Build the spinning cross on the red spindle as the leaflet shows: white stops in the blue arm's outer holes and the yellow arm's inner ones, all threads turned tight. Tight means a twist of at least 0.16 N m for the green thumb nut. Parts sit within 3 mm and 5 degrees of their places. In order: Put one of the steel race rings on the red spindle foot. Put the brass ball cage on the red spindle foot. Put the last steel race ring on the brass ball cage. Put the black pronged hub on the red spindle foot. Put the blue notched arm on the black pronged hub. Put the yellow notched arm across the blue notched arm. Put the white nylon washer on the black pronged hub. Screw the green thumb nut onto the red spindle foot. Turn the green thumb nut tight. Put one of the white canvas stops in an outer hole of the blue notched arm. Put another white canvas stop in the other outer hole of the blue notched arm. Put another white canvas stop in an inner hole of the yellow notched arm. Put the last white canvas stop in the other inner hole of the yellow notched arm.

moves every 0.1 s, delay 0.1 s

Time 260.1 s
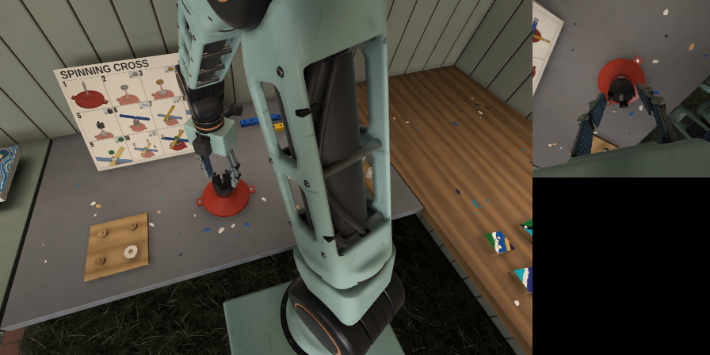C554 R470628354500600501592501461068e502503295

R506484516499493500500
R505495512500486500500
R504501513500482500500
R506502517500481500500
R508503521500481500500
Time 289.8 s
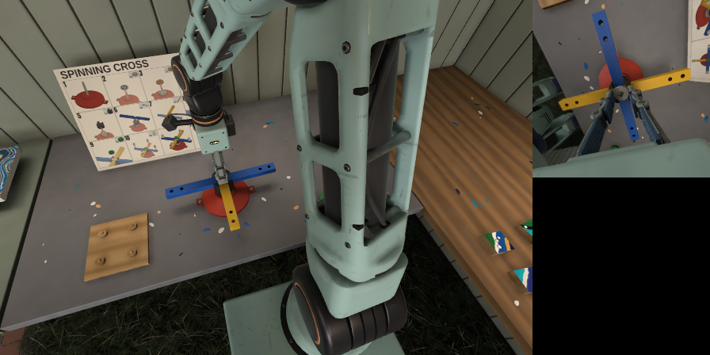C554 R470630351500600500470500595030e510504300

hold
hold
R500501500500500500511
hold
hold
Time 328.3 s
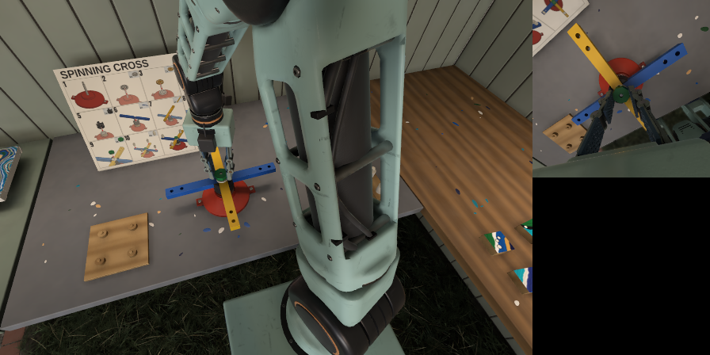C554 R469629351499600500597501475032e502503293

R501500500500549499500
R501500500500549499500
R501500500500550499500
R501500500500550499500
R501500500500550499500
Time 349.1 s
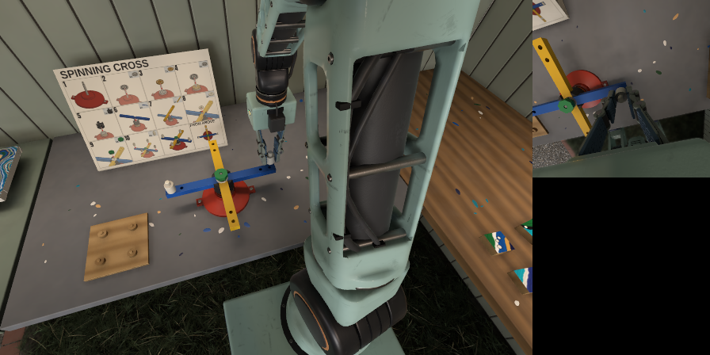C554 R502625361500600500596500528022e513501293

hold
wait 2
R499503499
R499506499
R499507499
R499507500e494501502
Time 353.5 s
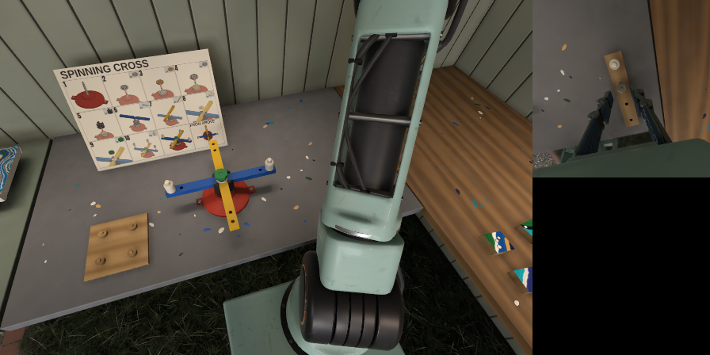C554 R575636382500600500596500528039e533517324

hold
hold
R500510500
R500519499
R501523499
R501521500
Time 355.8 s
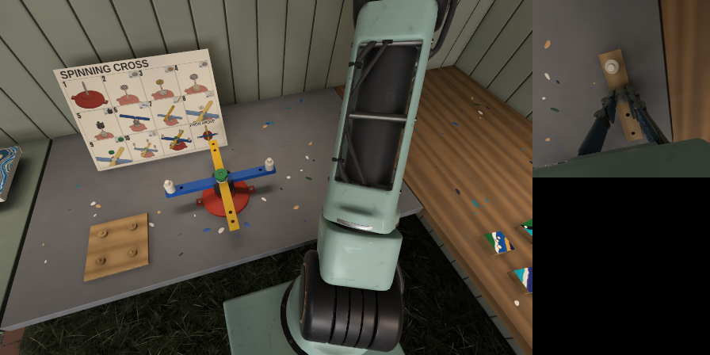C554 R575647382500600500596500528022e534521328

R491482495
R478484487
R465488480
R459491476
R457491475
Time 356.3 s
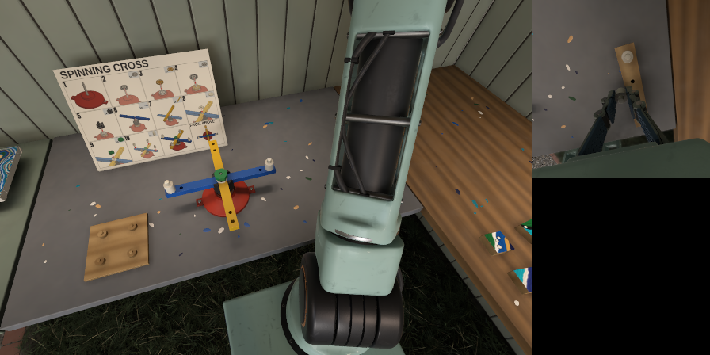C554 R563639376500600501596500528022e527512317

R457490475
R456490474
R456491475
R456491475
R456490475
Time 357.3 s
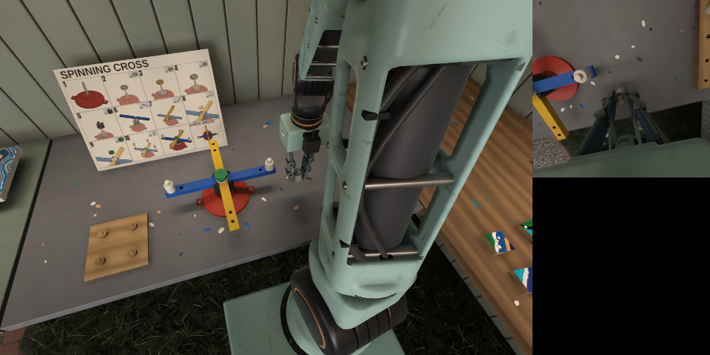C554 R513628346500600500596500528022e519498283

R456491475
R455491474
R456491474
R456491475
R460492477
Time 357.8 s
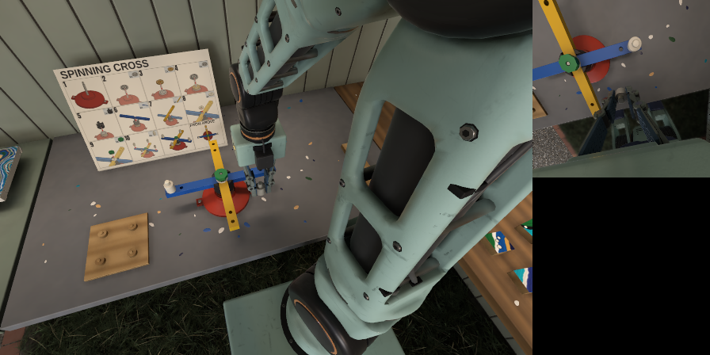C554 R491624334501600500596499528022e520497274

R463494479
R476502486
R488509494
R495508498
hold
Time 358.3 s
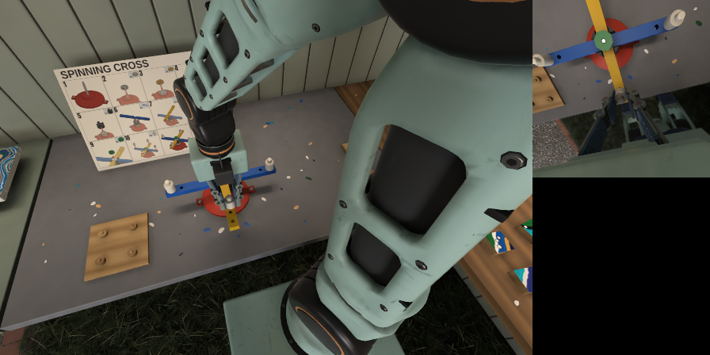C554 R478624326500600500596500528022e518497274

R500501500
hold
hold
hold
hold
R500503499
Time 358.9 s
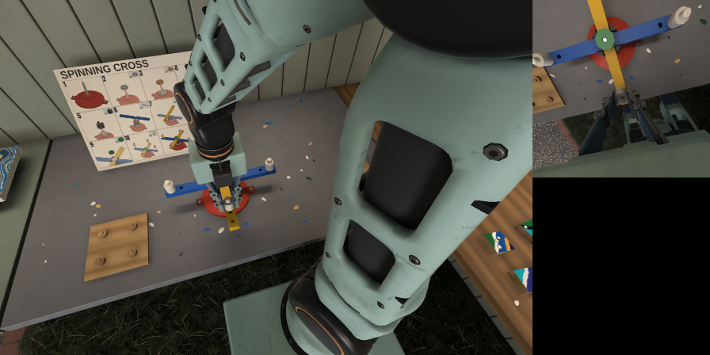C554 R477625326500600500596501528022e518497275

R500506499
R500507499
R500507500
R500506500
R500506500
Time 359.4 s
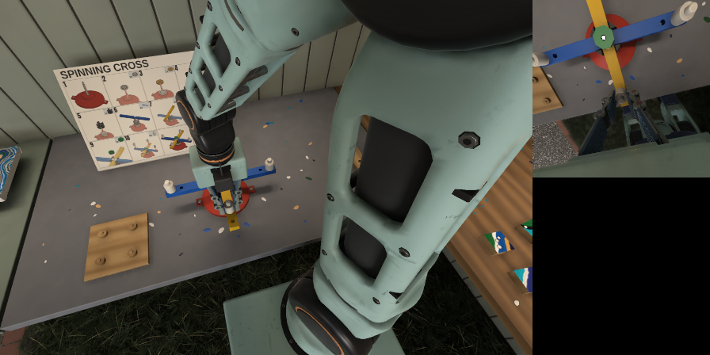C554 R477629326500600500596500528022e516497277

R499507499
R499507499
R499504500
hold
hold
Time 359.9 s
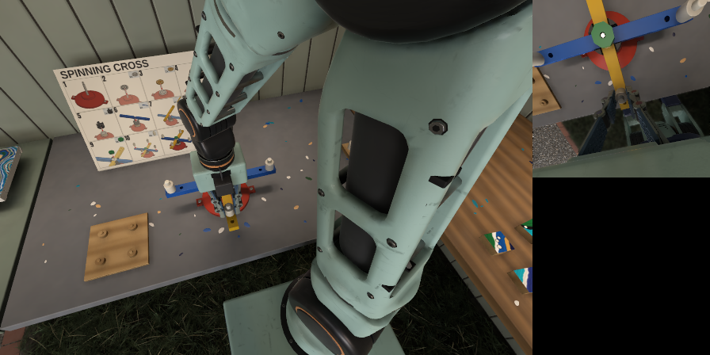C554 R477631325500600500596500528022e514498278

R500500500500500500511
hold
hold
hold
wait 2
R500487500
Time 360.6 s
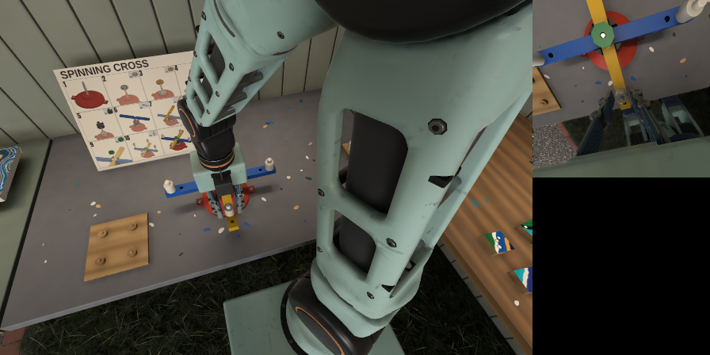C554 R477631325500600500596500528033e514498278

R500477500
R501482500
hold
hold
R503496503500500499506
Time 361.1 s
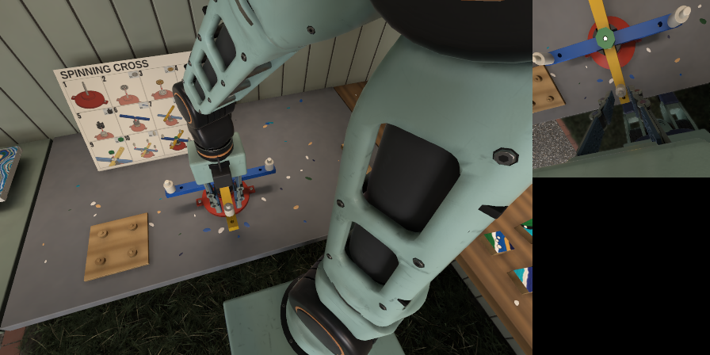C554 R477625325500600500596501528033e518497274

R512483509
R522476518
R533485525
R539500530500500500500
R541507532
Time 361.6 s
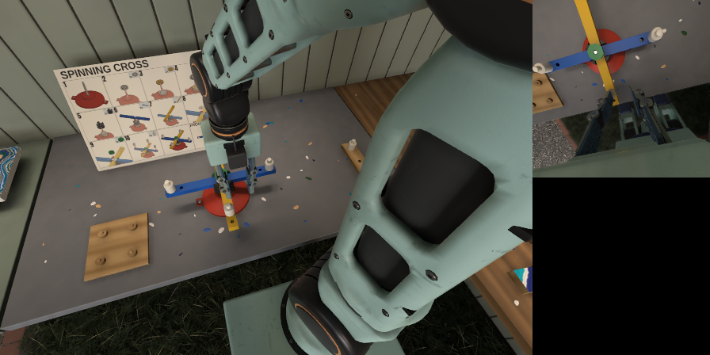C554 R488618334500600500596500528039e522497273

R542507532
R542507532
R542507532e487504522
R541507532
R540507532
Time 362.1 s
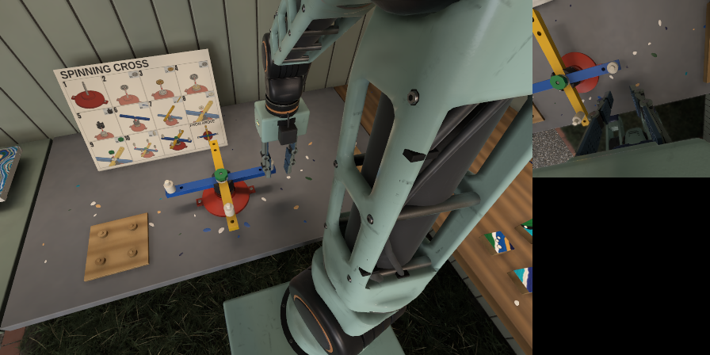C554 R511621351499600499596501528039e516498284

R542507532
R542507531
R541507531
R541507531
R540507531
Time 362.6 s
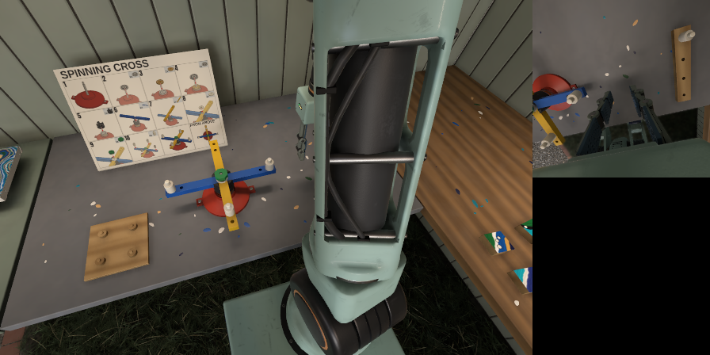C554 R533625368499600499596501528039e514504303

R540507531
R541507531
R541507531501500500500
R541507531
R540508531
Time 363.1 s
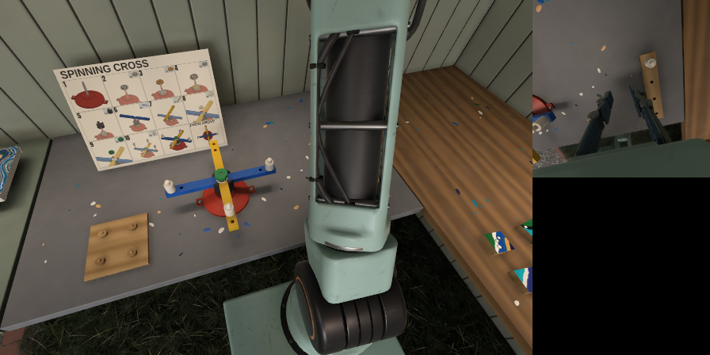C554 R556628385499600499596501528039e521515322

R537509529e516524529
R530511523
R516514512
R506514504
R501508501
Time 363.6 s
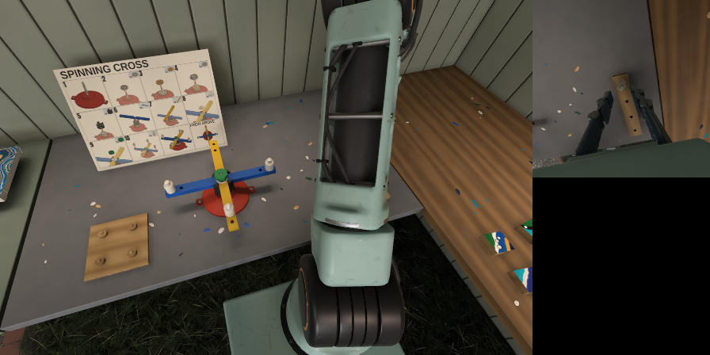C554 R571635397499600499596501528039e528525333

R500503500
hold
R499500500
hold
hold
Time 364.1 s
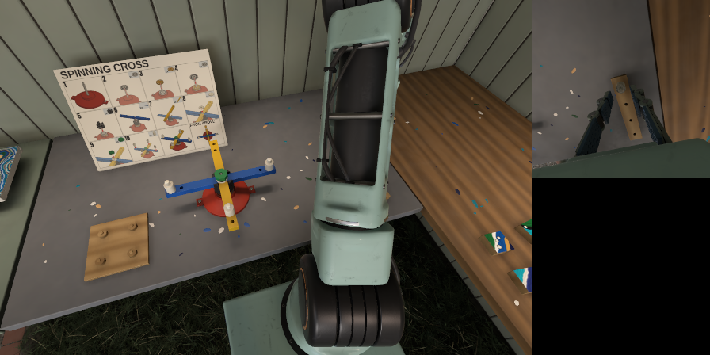C554 R571636397500600500596500528039e528525333

R500509499
R499519499
R499523499
R500521500
R500520500
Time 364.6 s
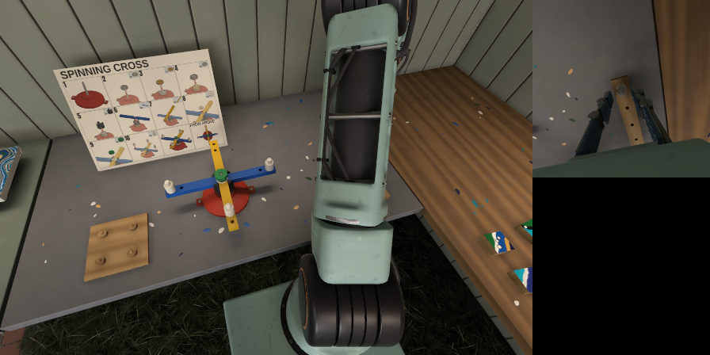C554 R571644397500600500596500528039e529529336

R499517500
R499510499
hold
R501499500
hold
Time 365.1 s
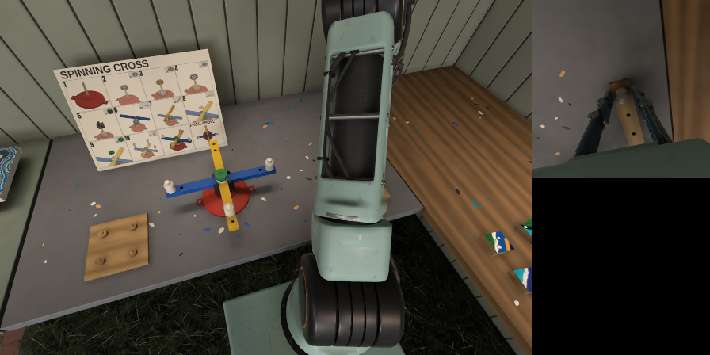C554 R571649397500600500596500528039e529530338

hold
hold
R500500500500500500473
hold
hold
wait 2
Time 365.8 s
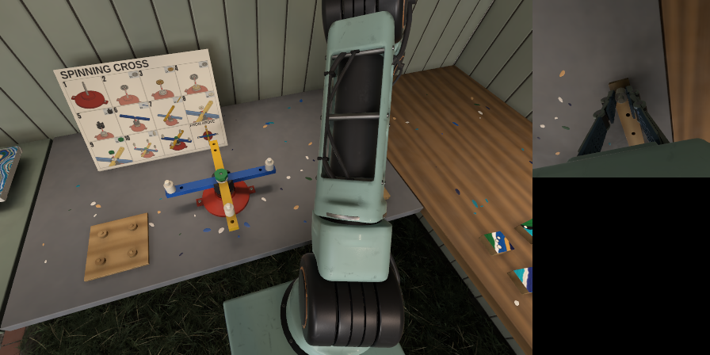C554 R571649397500600500596500528023e529530338

hold
hold
hold
R500494500
R499487500
R497482500
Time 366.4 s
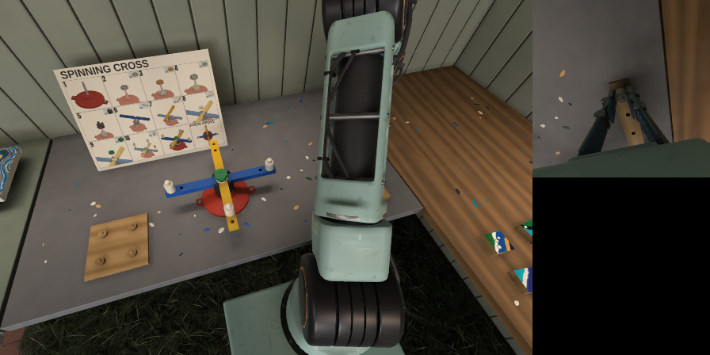C554 R571647397500600500596500528022e529529336

R491481499
R476484496
R462489493e476487487
R453491492
R450490492
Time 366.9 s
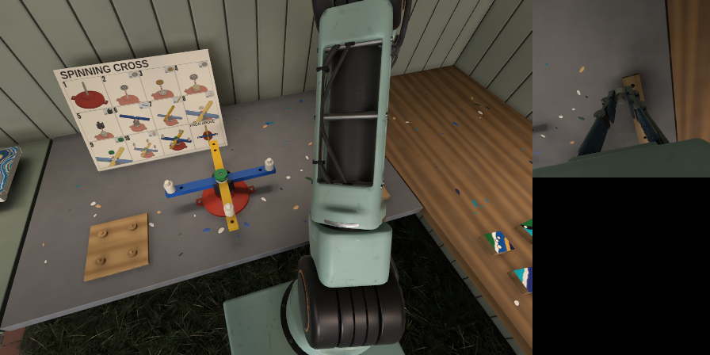C554 R558639395500600501596500528022e519522329

R452490491
R451491491
R451491492
R451491492
R451491491
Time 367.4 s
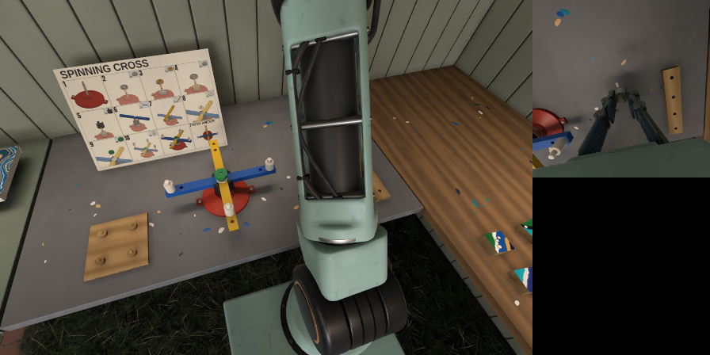C554 R531634390500600501596500528022e508515319

R452490491
R451490491e480495485
R451491492
R451491492
R452491492
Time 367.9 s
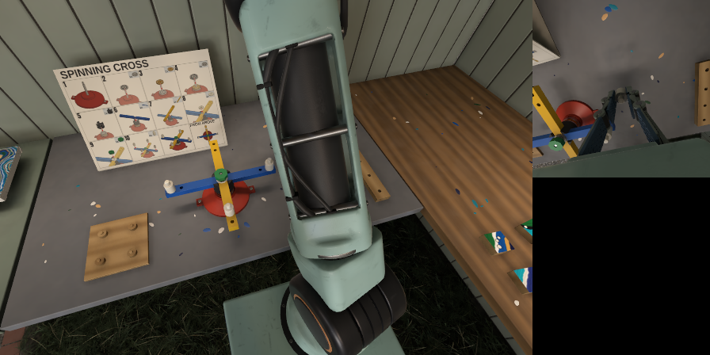C554 R504629385500600500596500528022e498512311

R451491491
R450491491
R451490491
R451490492
R455492493
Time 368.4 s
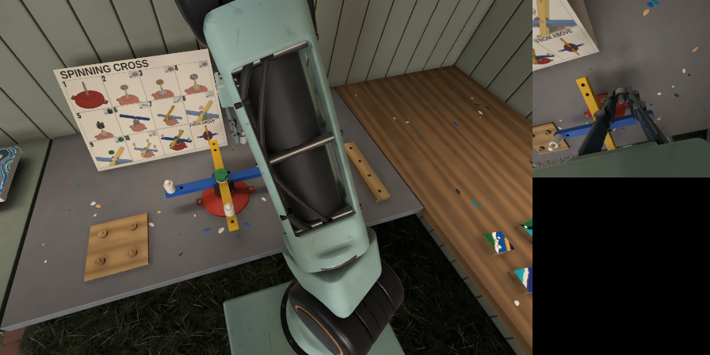C554 R477624380500600500596500528022e491512305

R460495493
R474503495
R487510497
R495508500
R499503500
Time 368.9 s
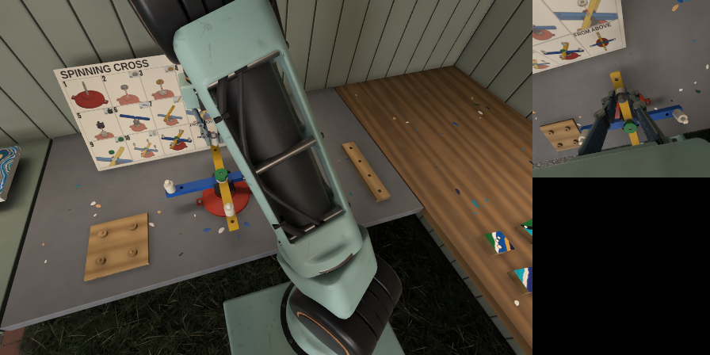C554 R462624377500600500596500528022e486514304

hold
hold
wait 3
R499503499
R499506498
R499507498
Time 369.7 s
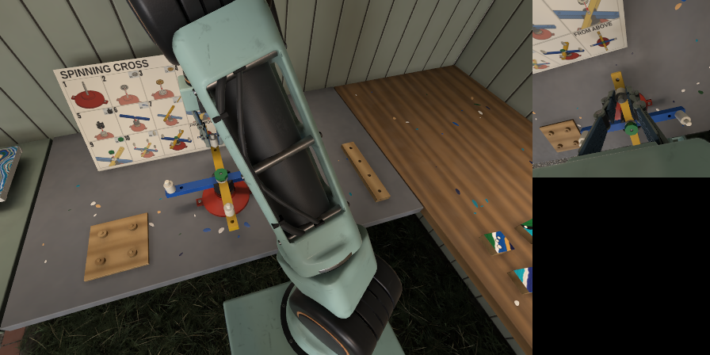C554 R462626377500600500596500528022e486514304

R499506499
R500506500
R500506500
R500507500
R500507500e494503501
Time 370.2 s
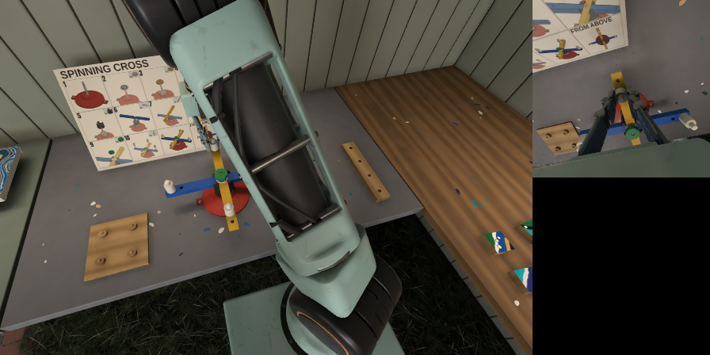C554 R462629377500600500596500528022e485515305

Re495502500
R500501500
hold
hold
R500500500500500500511
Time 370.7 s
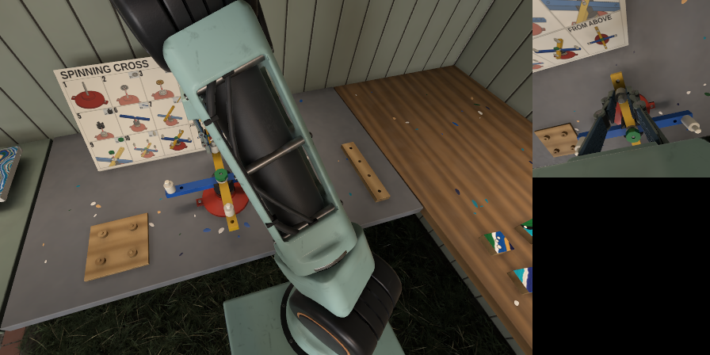C554 R462631377499600500596501528022e483516305

hold
hold
hold
hold
hold
R500489500
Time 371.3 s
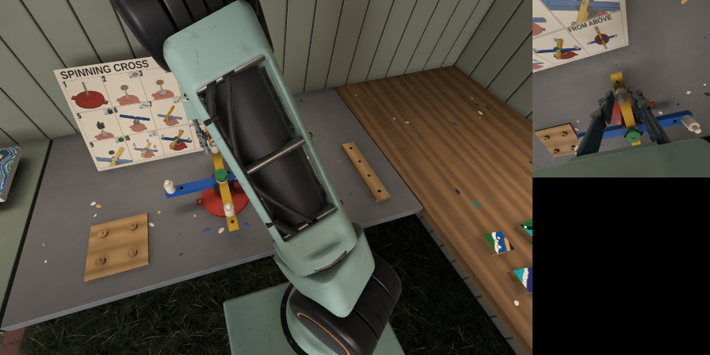C554 R462631377499600500596501528033e483516305

R500476500
R501464497
R502458493500500499526
R504458484
R507461475
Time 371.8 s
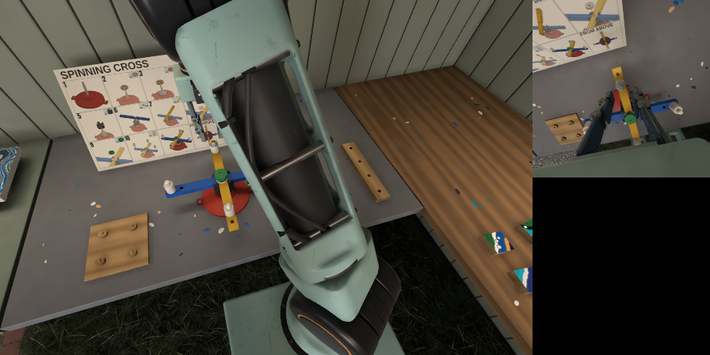C554 R463612373500600501596500528042e490509297

R509467471
R508472472
R506480479
R504487486
R502494493
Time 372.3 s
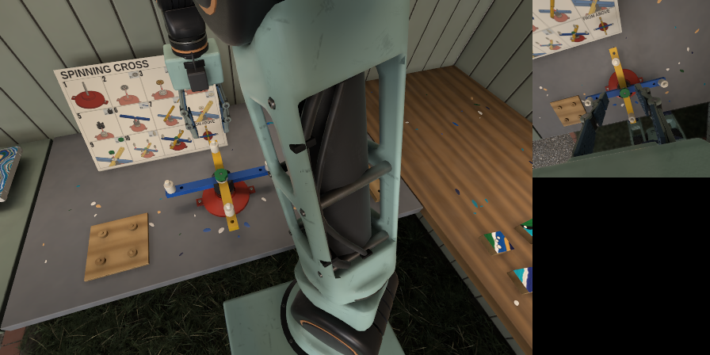C554 R467599361500600501596500528059e502501286

hold
hold
hold
hold
hold
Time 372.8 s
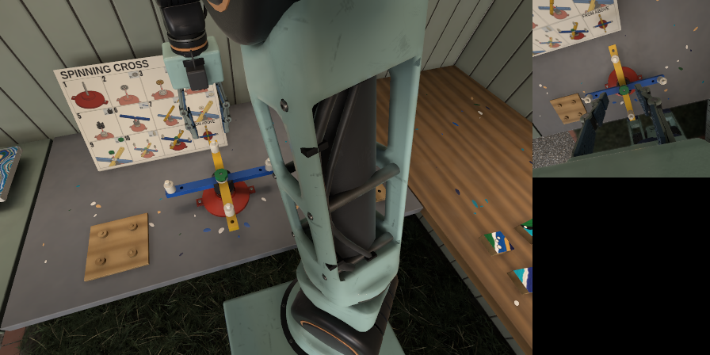C554 R467598360500600500596500528059e502501285

hold
hold
hold
hold
hold
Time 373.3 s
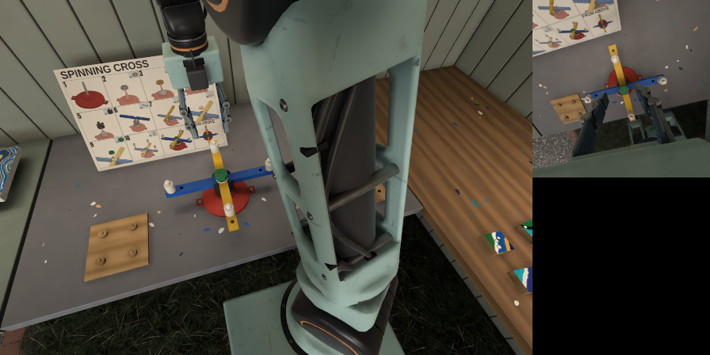C554 R467598360500600500596500528059e502501285

done
